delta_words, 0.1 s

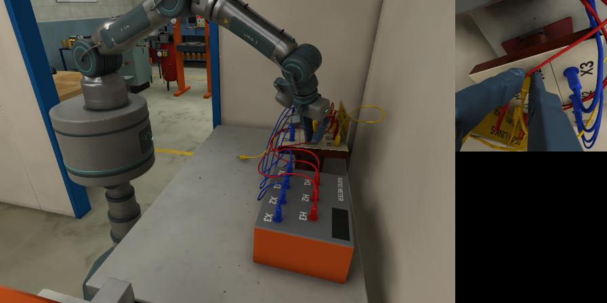R 245 361 783, 28 92 29, -64 -5 76, 11. Base. Camera 532, -1 46 89, 100 2 0

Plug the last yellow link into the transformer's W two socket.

R up 2 away 1 tipleft 1 close 11 B500500500
